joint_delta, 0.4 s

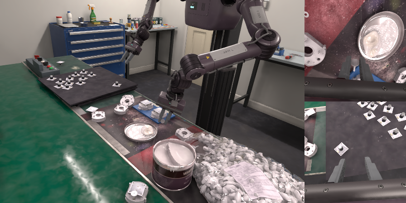R joints 38 85 -90 124 3 -32 -100, 425 -286 152, 66 12 -74, 18 -98 0, 42. L joints 28 51 -46 81 -60 -20 -37, 486 287 57, 17 -22 -96, 72 -63 27, 18. Torso joints 832. Base. Camera 949 965 557, -46 -77 -45, -87 49 5

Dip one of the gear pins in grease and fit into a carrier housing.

R500499500499499500501500 L440564439596796513134494 B500500500
